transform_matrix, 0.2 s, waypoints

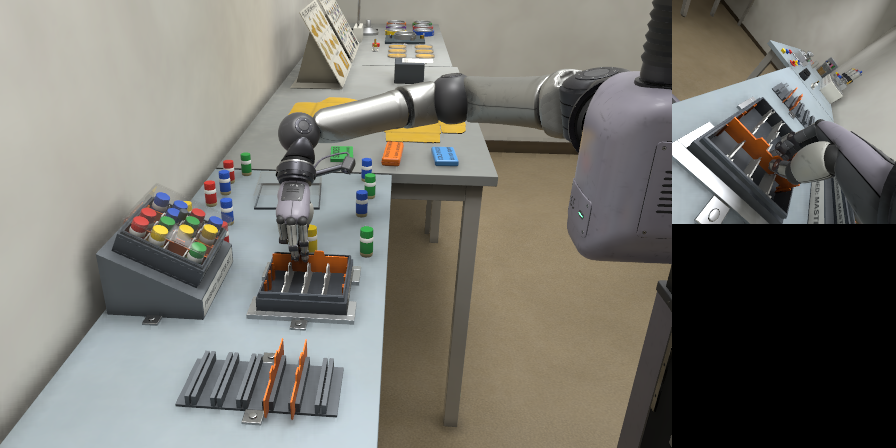R 507 -122 55, -3 9 -100, 2 100 9, 0, tips 12 34 104, 20 45 105, 6 45 105, -8 34 48. Base. Camera 367 752 533, 9 -90 -43, -100 -9 0
matrix: -0.999 0.022 -0.026 0.507 0.020 0.996 0.088 -0.122 0.028 0.088 -0.996 0.055; gripper: 0.000; thumb: 0.012 0.034 0.104; index: 0.020 0.045 0.105; middle: 0.006 0.045 0.105; ring: -0.008 0.034 0.048
base: 0.000 0.000 0.000

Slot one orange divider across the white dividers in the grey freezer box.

matrix: -0.999 0.023 -0.026 0.507 0.021 0.996 0.088 -0.122 0.028 0.088 -0.996 0.040; thumb: 0.013 0.043 0.101; index: 0.018 0.041 0.104; middle: 0.005 0.041 0.103
